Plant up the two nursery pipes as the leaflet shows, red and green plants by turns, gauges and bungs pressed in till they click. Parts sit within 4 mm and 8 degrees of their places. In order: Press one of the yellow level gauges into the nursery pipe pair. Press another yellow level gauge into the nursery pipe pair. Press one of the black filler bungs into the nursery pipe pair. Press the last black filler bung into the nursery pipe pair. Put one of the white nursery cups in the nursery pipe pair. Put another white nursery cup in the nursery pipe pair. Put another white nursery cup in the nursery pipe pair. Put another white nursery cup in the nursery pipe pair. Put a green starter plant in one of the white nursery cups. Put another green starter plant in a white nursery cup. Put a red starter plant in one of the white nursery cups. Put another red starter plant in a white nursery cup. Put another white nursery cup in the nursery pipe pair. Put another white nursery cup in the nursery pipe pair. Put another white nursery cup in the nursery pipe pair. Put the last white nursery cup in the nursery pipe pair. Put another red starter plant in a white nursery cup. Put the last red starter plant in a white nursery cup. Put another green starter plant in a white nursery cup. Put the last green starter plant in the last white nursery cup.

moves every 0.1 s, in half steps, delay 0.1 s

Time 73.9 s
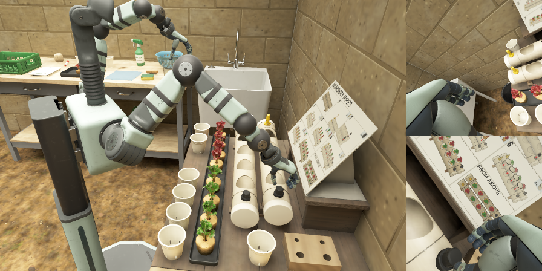C530 R569652433502600501600498501033t513516604i518561605m504561605r490562602e490562449 L477580561500600500416499446081t513510603i518411604m503410605r489410602e394549551

hold
hold
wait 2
R496500498
L497500500
R497498500
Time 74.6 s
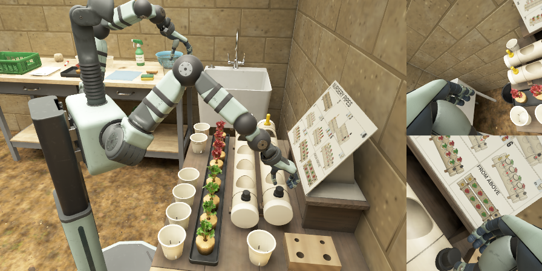C530 R569652433502600501600498501032t513516604i517561605m504561605r490562602e490562449 L478580561499600500416499446081t513510603i518411604m503410605r489410602e394549551

hold
hold
B500500498
B500502493
B500504486
B500507478
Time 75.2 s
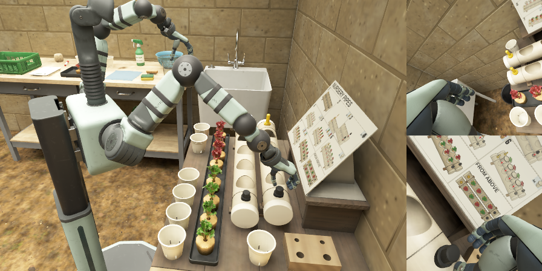C530 R569652431502600501600498500032t513516604i517561605m504561605r490562602e490562448 L479580561499600500415499447081t513510603i518411604m503411605r489410602e395549552

B501509471
B501511464
B501513457
B501515450
B501516443
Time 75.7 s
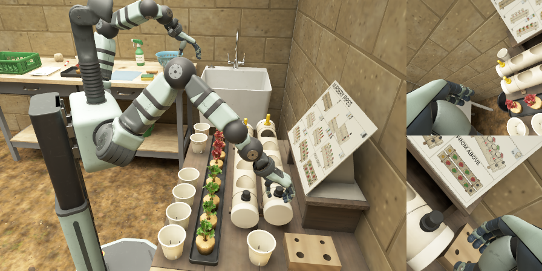C530 R560652415502600501599498487032t513516604i517561605m504561605r490562602e485562442 L488580555499600500409499459081t513510603i518411604m503410605r489410602e402549556

B501518438
B501520434
B502521429
B502522425
B502523421
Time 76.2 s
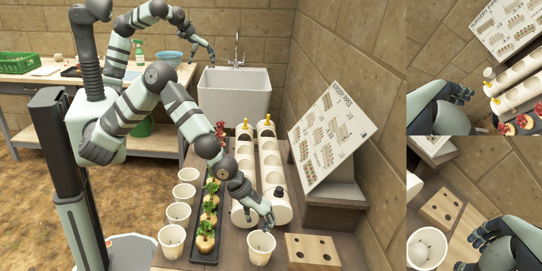C530 R538652387502600501593498464032t513516604i517561605m504561605r490562602e473562432 L502580540499600500402499482081t513510603i518411604m503410605r489410602e419549562

B502524418
B503524416
B503525415
B502525415
B502525415
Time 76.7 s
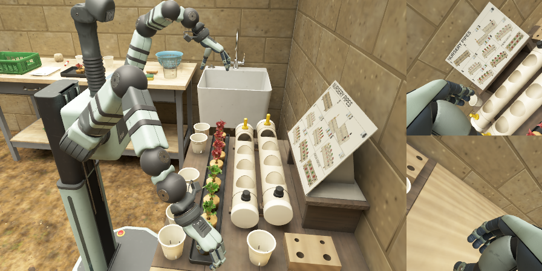C530 R503652360502600500578498437032t513516604i517561605m504561605r490562602e454562423 L515580518499600500401499512081t513510603i518411604m503410605r489410602e442549564

B502525415
B503525416
B503524417
B502523421
B502522425
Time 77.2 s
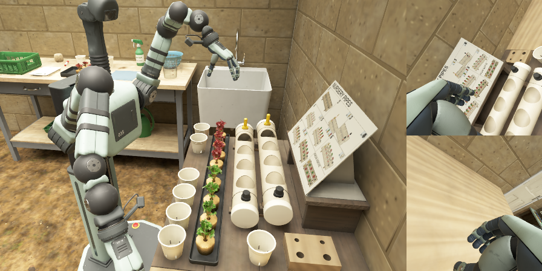C530 R460652346502600499555498416032t513516604i517561605m504561605r490562602e433562421 L520580492499600500409499542081t513510603i518411604m503410605r489410602e465549558

B502521429
B502520433
B501518439
B501517444
B501515450
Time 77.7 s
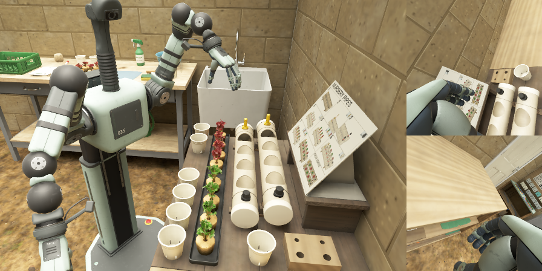C530 R424652344502600499532498405032t513516604i517561605m504561605r490562602e416562424 L518580471499600500423499564081t513510603i518411604m503410605r489410602e481549548

B501513456
B500511463
B500509470
B500506477
B500504485
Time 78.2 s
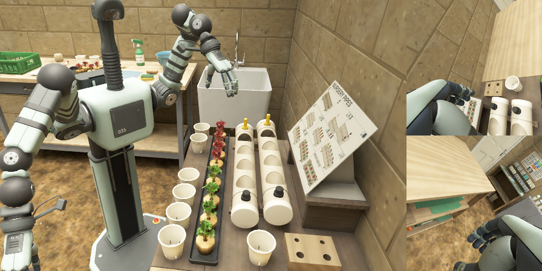C530 R403652348502600499518498402032t513516604i517561605m504561605r490562602e406562428 L514580460500600501433499574081t513510603i518411604m503410605r489410602e490549541

B500502493
hold
hold
R511492519500492500500 L523480512500496500500t500499500i500501500m500501500r500501500e485494497
R524486540499484498500 L551464522499490498500t500496501i500504501m500504500r500504500e470488499
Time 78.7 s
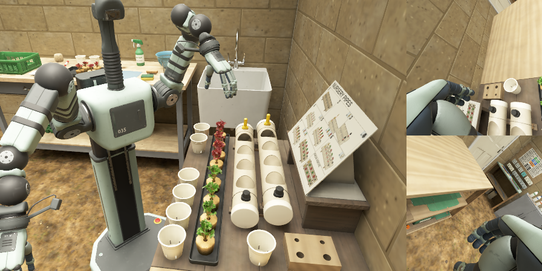C530 R401652348502600499517499401032t513516604i517561605m504562605r490562602e404562429 L514580458499600501434499575081t513510603i518411604m503411605r489410602e491549539

R534486555497478497500 L578466535497484497500t500493501i500507501m500508500r500508500e479490500
R540492561499474498500 L595480545499482496500t500491501i500509501m500510500r500510500
R542498564499472498500 L603490549499480496500t500489500i500510500m500511500r500510500
R544500563499472498500 L601498550497478497500t500489500i500510500m500511500r500511500
R542500561499472498500 L600502554497478497500t500489500i500511500m500511500r500511500
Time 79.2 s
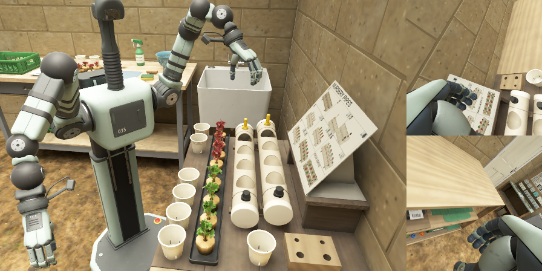C530 R411650363504600498538497408032t513516604i517561605m504562605r490562602e405557436 L537574468502600500423502564063t513498605i518423605m503423605r490422602e489547540

R540500561499472498500 L595502558499478496500t500489500i500511500m500511500r500511500
R539500564497472497500 L593504562499478496500t500493500i500507500
R539502564499472498500 L590508565499478496500t500487498i500505499m500503499r500505500
R541500563499472498500 L587512567499478496500t500501500i500501500m500501500r500501500
R541502563500472497500 L584514570499478496500t499500500i500503500m500503500r500503500
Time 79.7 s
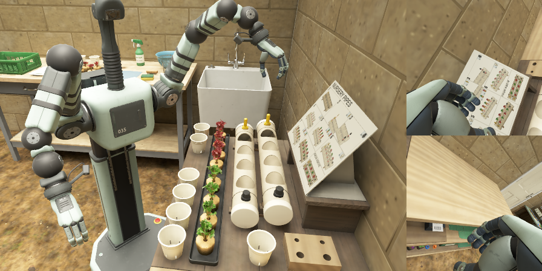C530 R422651379505600497561494421032t513516604i517561605m504562605r490562602e406553443 L563576483505600499412505547035t513483604i518436605m503435605r490435602e495550541

R540502561500472497500 L581518573499478496500t500497500m500501500
R540502561499472498500e513498518 L578520575499478496500t502478495i500512498m500505499
R540502561499472498500e516500518 L575524578499478496500t501500500i500501500m500501500
R540504561499472498500e512500516 L572530580499478496500t500504501
R540504561500472497500e510500515 L567536580499480496500t499510502m500500501
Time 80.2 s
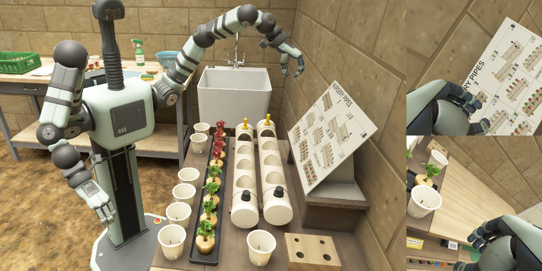C530 R434651395508600498579493439032t513516604i517561605m504562605r490562602e409551449 L585582503508600499404508528023t514476603i518442605m504438605r490438602e503555544

R540504561499472496500 L561538582499480496500
R537506561497474497500 L557544581499480496500e536534530
R538506559499474498500 L551550580500480497500e536536532
R538506559499472498500 L548558580500482497500e531536536
R538508559500472497500 L544562578499482496500
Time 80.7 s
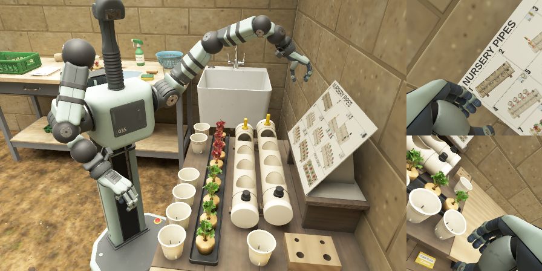C530 R446653411510599498591490461032t513516604i517561605m504562605r490562602e412552454 L601594525510599500401510510031t513483604i518439605m504439605r490438602e511563552

R538510559500472497500e503502503 L539568575499484496500
R538510559499472498500e497498500 L535572571500486497500
R537510561499472498500e492498494 L531580566499486498500
R537512561499472498500e501502492 L527584561499486498500
R538516559499472498500e501506486 L521590555500488497500
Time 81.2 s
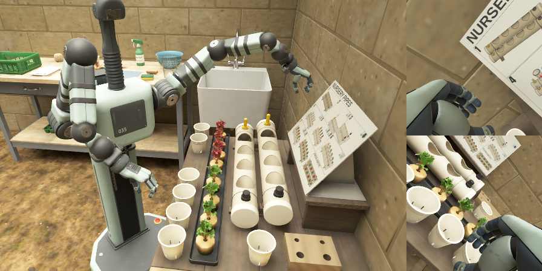C530 R457656428512599500598488486032t513516604i517561605m504562605r490562602e413551455 L612615544512599501401512496032t513483604i518439605m504439605r490438602e517573564

R540518558499472498500e508510485 L518594551500490497500
R538520559500472497500e511512480 L514598544500492497500
R538522559500472497500e521516482 L511600538499492498500
R537528558499472498500e530524482 L509604529499494498500
R536534556497474497500e532528475 L507608523499496498500
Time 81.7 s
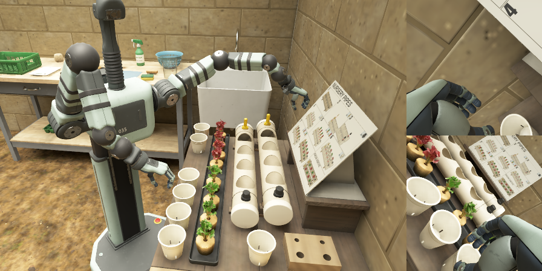C530 R468661444513599503598487511032t513516604i517561605m504562605r490562602e415554451 L617641556514599502402514488032t513483604i518439605m504439605r490438602e521587574

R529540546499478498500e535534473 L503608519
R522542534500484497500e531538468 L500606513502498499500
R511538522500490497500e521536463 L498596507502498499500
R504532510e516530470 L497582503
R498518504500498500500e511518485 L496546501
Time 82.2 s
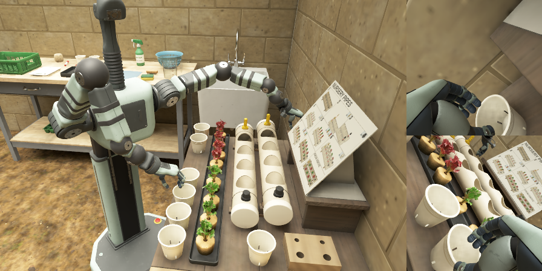C530 R476672453514599504595485526032t513516604i517561605m504562605r490562602e422563444 L618669559514599503402514486032t513483604i518439605m504439605r490438602e524600577

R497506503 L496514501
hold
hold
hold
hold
